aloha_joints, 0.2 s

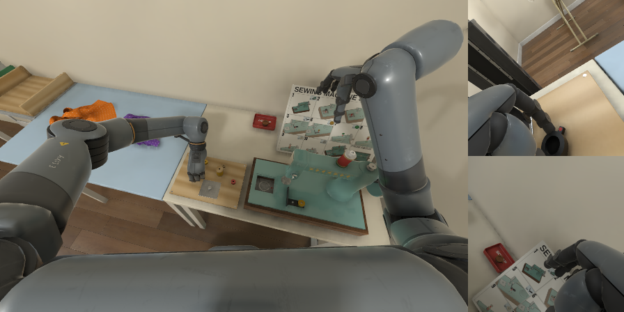R joints 17 39 2 135 35 -106 26, 506 -288 362, 3 -5 -100, 100 6 3, 96, tips 17 -13 122, 29 106 123, 6 107 125, -18 107 121. L joints 64 35 -97 57 -70 87 26, 455 148 25, 0 1 -100, 100 -6 0, 17, tips 17 -22 124, 25 -67 125, 6 -44 74, -13 -40 65. Torso joints 734. Base. Camera 120 -2 695, 54 -1 -84, -3 -100 0
[1.120, 0.610, -1.691, 0.991, -1.217, 1.511, 0.450, 0.17, 0.017, -0.022, 0.124, 0.025, -0.067, 0.125, 0.006, -0.044, 0.074, -0.013, -0.040, 0.065, 0.296, 0.682, 0.032, 2.358, 0.613, -1.846, 0.446, 1.00, 0.017, -0.013, 0.122, 0.029, 0.106, 0.123, 0.006, 0.107, 0.125, -0.018, 0.107, 0.121, 0.734, 0.000, 0.000, 0.000]

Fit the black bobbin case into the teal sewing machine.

[1.127, 0.620, -1.689, 1.007, -1.215, 1.518, 0.456, 0.01, 0.018, -0.034, 0.121, 0.024, -0.057, 0.122, 0.006, -0.044, 0.071, -0.013, -0.040, 0.062, 0.296, 0.682, 0.032, 2.359, 0.613, -1.846, 0.446, 1.00, 0.017, -0.013, 0.122, 0.029, 0.106, 0.124, 0.006, 0.107, 0.125, -0.018, 0.107, 0.121, 0.734, 0.000, 0.000, 0.000]
